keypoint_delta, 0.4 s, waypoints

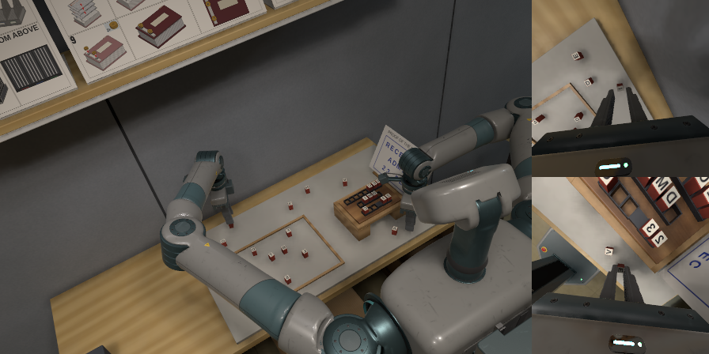R 264 1112 870, 0 100 1, 41 -1 91, 15. L -310 1080 959, 0 100 5, -10 -5 99, 28. Base. Camera 1968, -12 69 72, 99 17 0

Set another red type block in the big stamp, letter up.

R498485501503500505498500493 L499500501501500499501500499 B500499500
